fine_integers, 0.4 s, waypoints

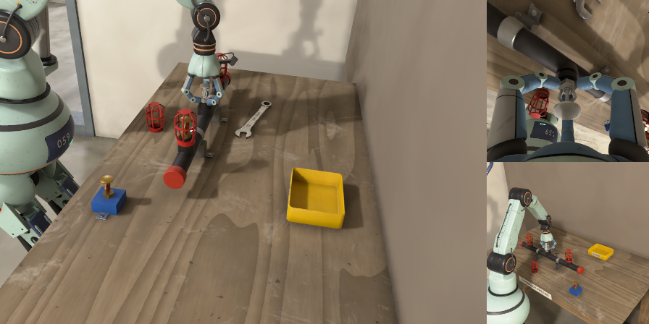R 438 135 915, 1 0 -100, 10 -99 0, 24, tips 0 -21 131, 17 14 134, -15 8 131. Base. Camera 697 -986 1471, -10 83 -55, 99 16 7
43824,13463,91471,31346,1627,110,2369,0,-2095,13138,1705,1391,13352,-1469,768,13129,0,0,0

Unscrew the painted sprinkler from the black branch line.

43742,13675,91517,27869,14441,-8,613,0,-1580,12916,917,87,12675,-818,444,12793,0,10,3
